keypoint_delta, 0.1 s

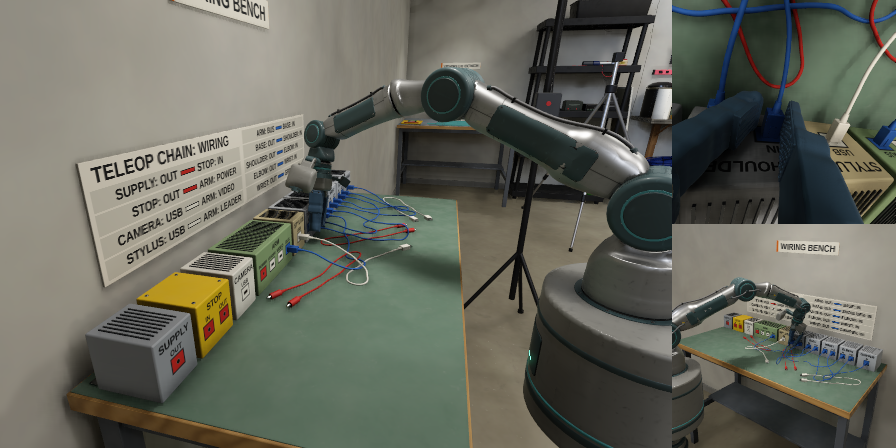R -57 375 1024, -8 96 -26, -25 -27 -93, 22. Base. Camera 1239, 0 34 94, 100 0 0

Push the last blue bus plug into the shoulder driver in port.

R503482498501502508497498494 B500500500
